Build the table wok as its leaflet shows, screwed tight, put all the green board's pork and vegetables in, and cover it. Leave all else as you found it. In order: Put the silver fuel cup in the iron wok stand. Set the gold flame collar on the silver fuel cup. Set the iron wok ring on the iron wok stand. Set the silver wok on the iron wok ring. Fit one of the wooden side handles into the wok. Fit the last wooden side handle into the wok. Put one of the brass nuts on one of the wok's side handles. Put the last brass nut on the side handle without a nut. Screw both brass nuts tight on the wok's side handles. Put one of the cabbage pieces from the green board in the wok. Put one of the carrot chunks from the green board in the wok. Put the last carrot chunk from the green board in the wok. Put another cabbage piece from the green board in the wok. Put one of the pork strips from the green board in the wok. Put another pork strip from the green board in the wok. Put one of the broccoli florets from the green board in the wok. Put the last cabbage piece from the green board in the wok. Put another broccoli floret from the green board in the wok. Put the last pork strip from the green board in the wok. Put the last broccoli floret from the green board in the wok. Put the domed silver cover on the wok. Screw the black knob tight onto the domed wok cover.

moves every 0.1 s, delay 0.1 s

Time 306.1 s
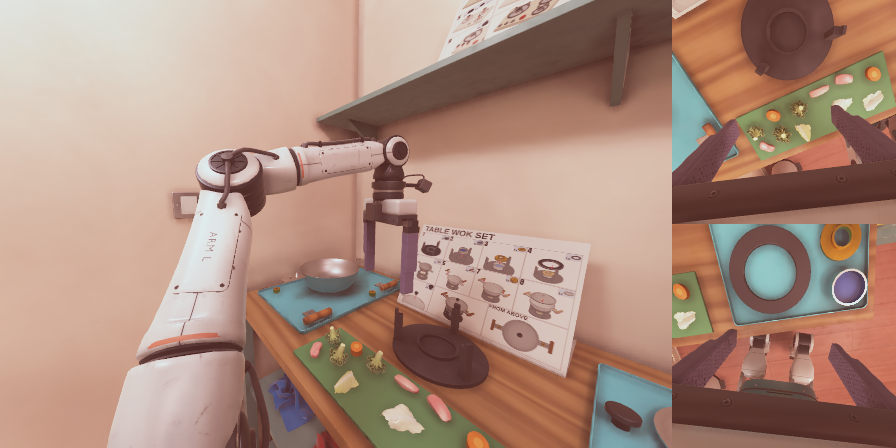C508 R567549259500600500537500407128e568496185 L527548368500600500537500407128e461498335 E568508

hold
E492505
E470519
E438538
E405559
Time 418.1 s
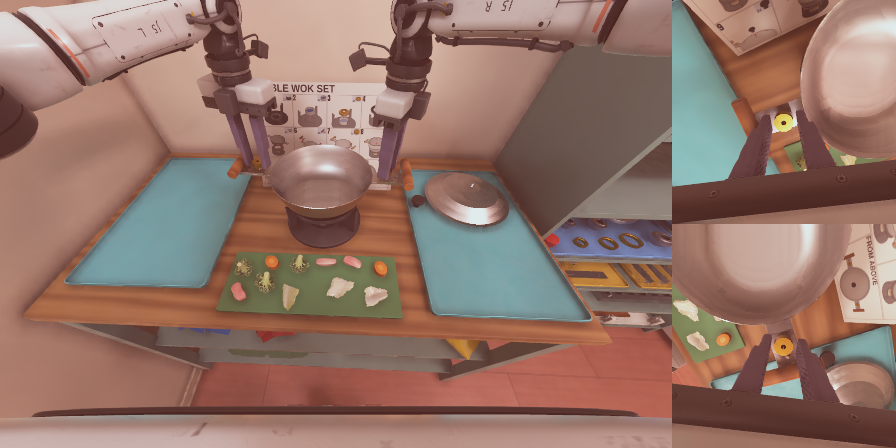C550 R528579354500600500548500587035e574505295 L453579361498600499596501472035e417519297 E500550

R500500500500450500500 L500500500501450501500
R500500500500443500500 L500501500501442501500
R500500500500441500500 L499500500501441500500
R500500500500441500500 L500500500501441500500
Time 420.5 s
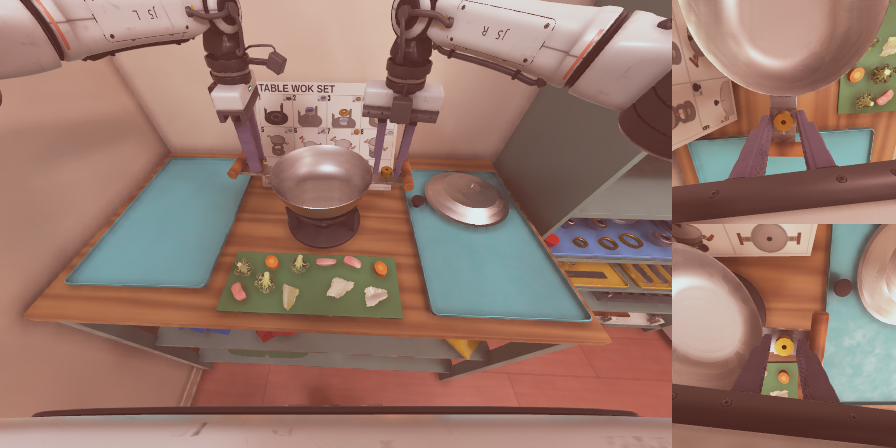C550 R527579354500600500598500481035e578519298 L453580361498600499506499400035e419511296 E500550

R500500500500451500500 L500500500501450501500
R500500500500473500500 L500500500500473501500
L500500500500492500500
hold
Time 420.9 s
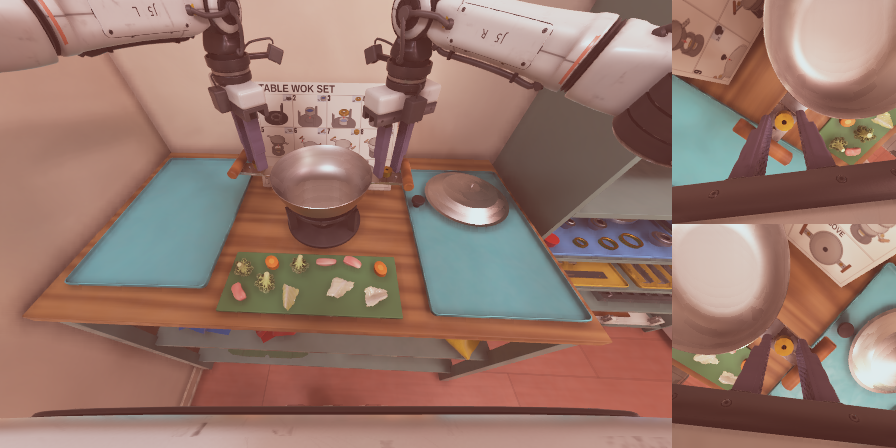C550 R527579354499600500589500547035e578520299 L453579361498600499567501426035e420509295 E500550

hold
hold
R500500500500500500465 L501500500500500500466
hold
R500500500 L500500500
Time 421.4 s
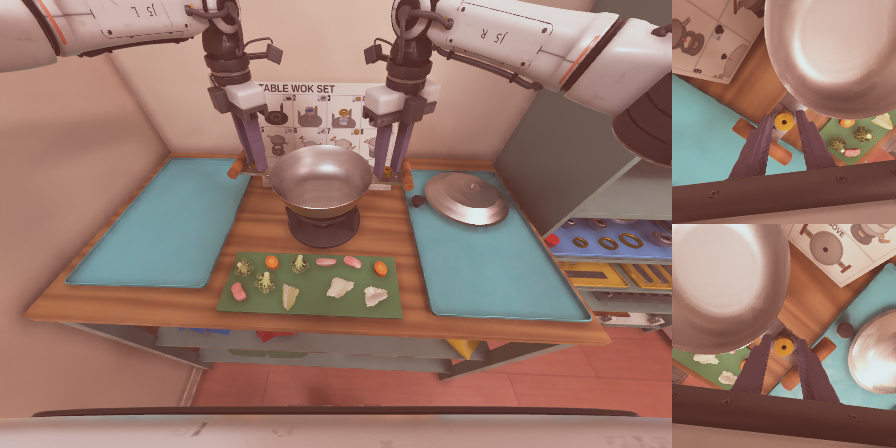C550 R527579354500600500589500546035e578520299 L453579361498600499567501426035e420509295 E500550

hold
hold
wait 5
R500500500500501500500 L500500500500502500500
R500500500500520500500 L500500500500520500500
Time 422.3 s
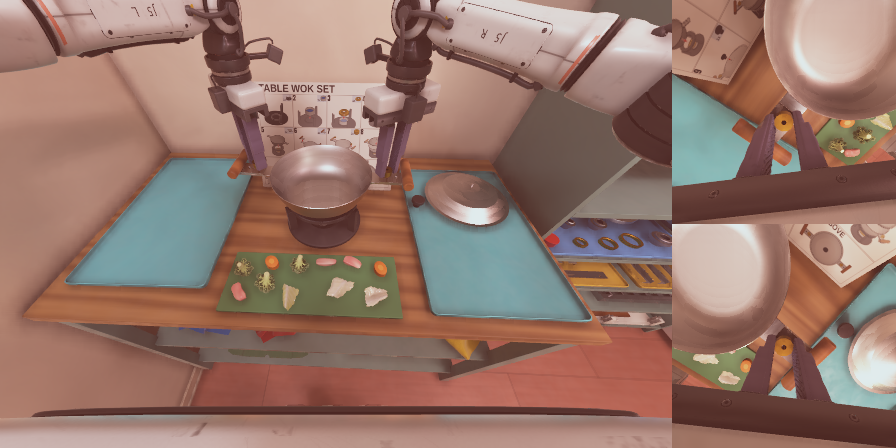C550 R527579354500600500589500546024e578520299 L453579361498600499567501426025e420509295 E500550

R500500500500543500500 L500500500499543499500
R500500500500555500500 L500500499499556499500e499501501
R500500500500558500500 L500500499499558499500
R501500500500558500500e500495499 L500500499499559500500
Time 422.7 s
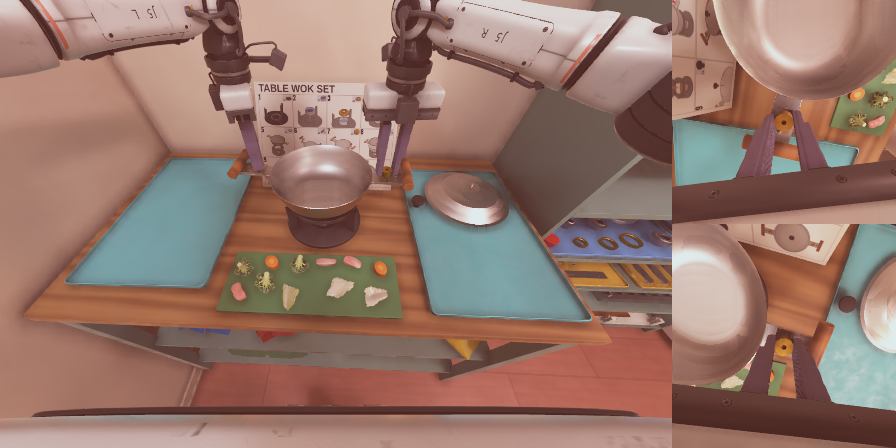C550 R528579354500600500600500495024e578520299 L453580361498600499520500402025e419510295 E500550

R500500499500558500500 L500500499498559500500
R500500499500559500500 L500500499498559499500
R500500499499559500500 L500500499498558499500
R500500499500558500500 L500500499498558500500
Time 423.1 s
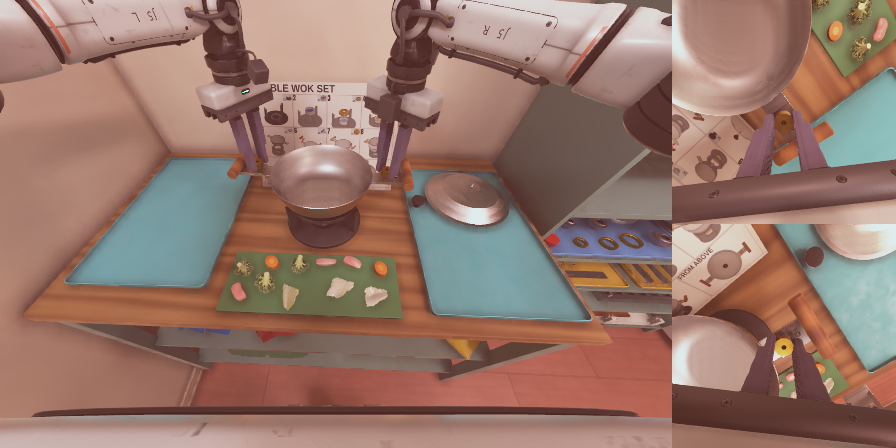C550 R528579354500600500560500420024e578518298 L453579361498600500437498422025e418512295 E500550

R500500499500558500500e500493498 L500500499498559500500
R500500499500559500500 L499500498498559499500
R500500499500559500500 L499500498499559499500
R500500499500558500500 L499500499499559500500
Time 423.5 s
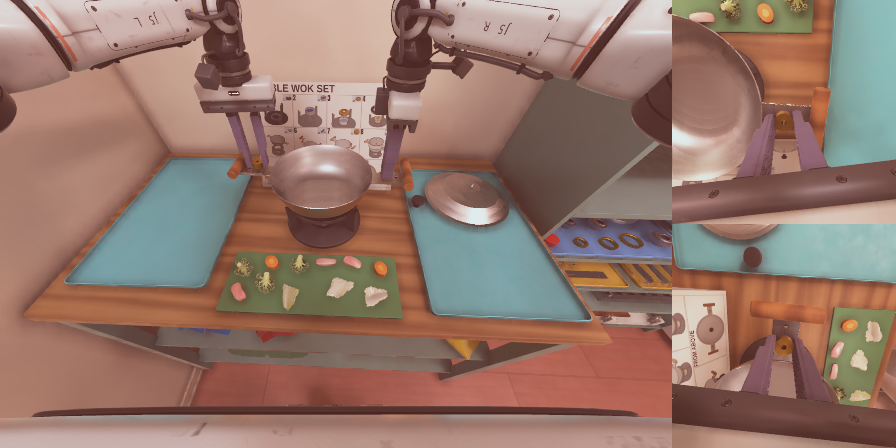C550 R528579353500600500477500403024e578515298 L453580361498600499400498499025e417514296 E500550

R500500499500558500500 L499500499498558500500
R500500499500558500500 L499500499498558500500
R500500499500559500500 L499500499499559500500
R500500499500559500500e498492498 L499500499499559499500e499501500
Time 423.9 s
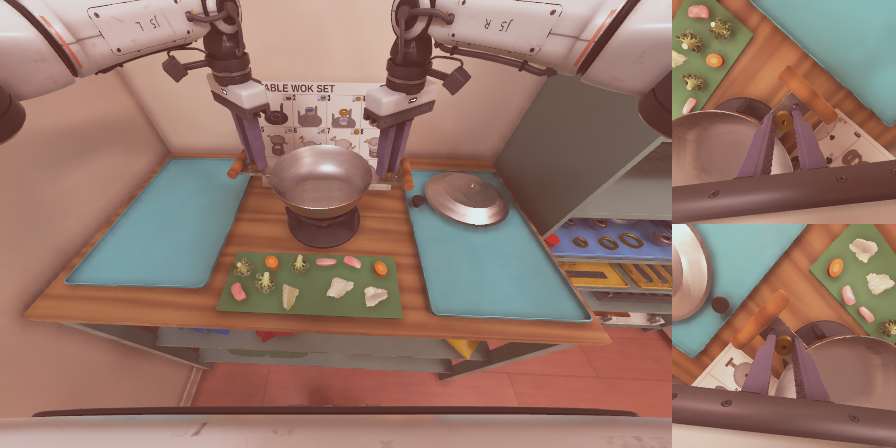C550 R528579353500600500416500446024e578514297 L453580361498600499428499569025e417516297 E500550

R499500499500558500500 L499500499498559499500
R499500499500558500500 L499500499498559500500
R499500499500559500500 L499500500499558500500
R499500499500559500500 L499500500499558499500
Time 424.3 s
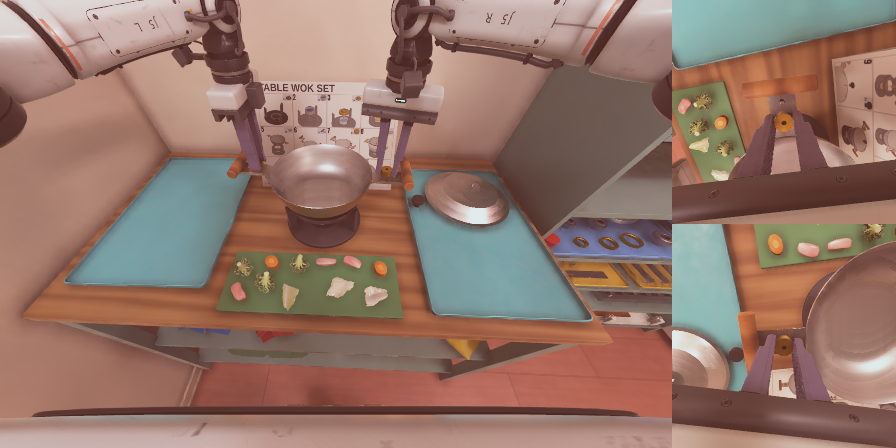C550 R527579353500600500409500540024e577511296 L453579361498600499519501598025e417517297 E500550

R499500500500558500500 L499501500498559499500
R499500500500558500500 L499501499498559500500
R499500500500558500500 L499501499499559500500
R500500500500558500500e496491498 L499501499499559500500
